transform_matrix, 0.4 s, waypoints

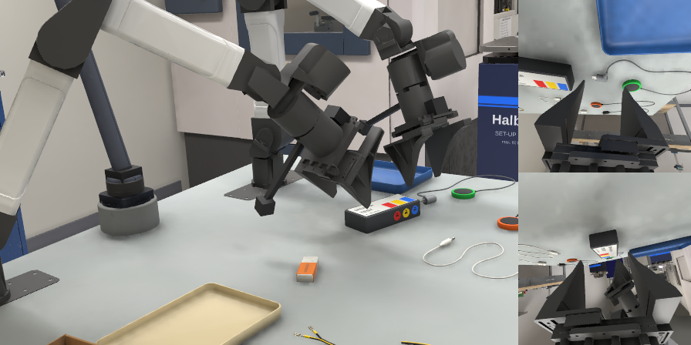R 341 157 60, 19 70 -69, -97 25 -1, 75. L 363 354 46, 40 -9 -91, 28 96 3, 64. Camera 911 -679 392, -64 72 -27, 76 65 -7
right matrix: -0.169 -0.967 0.190 0.341 -0.666 0.254 0.701 0.157 -0.726 -0.009 -0.687 0.060; gripper: 0.075
left matrix: -0.876 0.278 0.395 0.363 0.265 0.960 -0.089 0.354 -0.404 0.027 -0.914 0.046; gripper: 0.064

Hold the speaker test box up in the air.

right matrix: -0.169 -0.967 0.190 0.345 -0.666 0.254 0.701 0.167 -0.726 -0.009 -0.687 0.048
left matrix: -0.881 0.290 0.373 0.362 0.273 0.957 -0.099 0.354 -0.386 0.015 -0.922 0.031; gripper: 0.058
